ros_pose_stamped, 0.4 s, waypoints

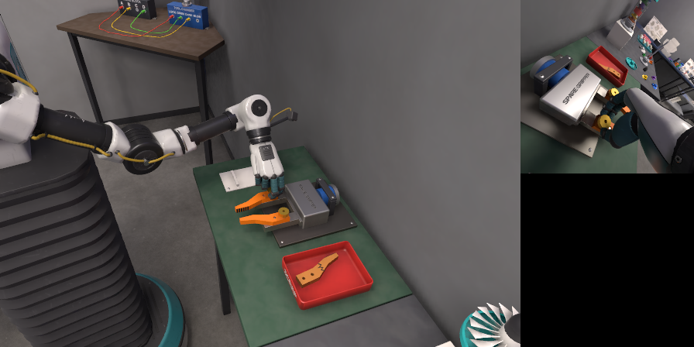R 559 -268 76, 0 -1 -100, -15 -99 1, 17, tips 10 30 123, 25 62 125, 5 62 125, -10 43 56, -22 42 51. Base. Camera 180 -894 751, 37 67 -65, 88 -47 1
pose: {position: {x: 0.5590, y: -0.2683, z: 0.0755}, orientation: {x: 0.997, y: -0.075, z: 0.001, w: 0.003}}
gripper: {position: 0.0175}
thumb: {thumb_x: 0.0096, thumb_y: 0.0299, thumb_z: 0.1234}
index: {index_x: 0.0250, index_y: 0.0623, index_z: 0.1250}
middle: {middle_x: 0.0055, middle_y: 0.0625, middle_z: 0.1249}
ring: {ring_x: -0.0101, ring_y: 0.0430, ring_z: 0.0559}
little: {little_x: -0.0219, little_y: 0.0418, little_z: 0.0507}
base: {forward: 0.0000, left: 0.0000, turn_left: 0.000}

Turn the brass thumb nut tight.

pose: {position: {x: 0.5593, y: -0.2680, z: 0.0767}, orientation: {x: 0.997, y: -0.079, z: -0.003, w: 0.001}}
gripper: {position: 0.0026}
thumb: {thumb_x: 0.0237, thumb_y: 0.0611, thumb_z: 0.1104}
index: {index_x: 0.0217, index_y: 0.0469, index_z: 0.1192}
middle: {middle_x: 0.0052, middle_y: 0.0479, middle_z: 0.1181}
ring: {ring_x: -0.0102, ring_y: 0.0432, ring_z: 0.0558}
little: {little_x: -0.0210, little_y: 0.0405, little_z: 0.0517}
base: {forward: 0.0002, left: -0.0002, turn_left: -0.001}
